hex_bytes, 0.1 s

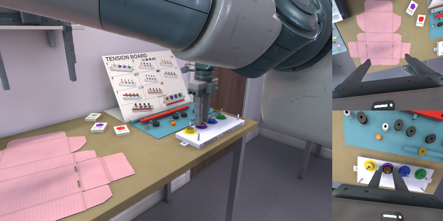R 140 338 791, 0 100 0, 71 0 70, 38. L -293 109 501, 0 100 0, 80 0 60, 128. Base. Camera 380, 0 35 94, 100 0 0

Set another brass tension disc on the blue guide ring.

848856734800800800B4C800800800800800800000800800800
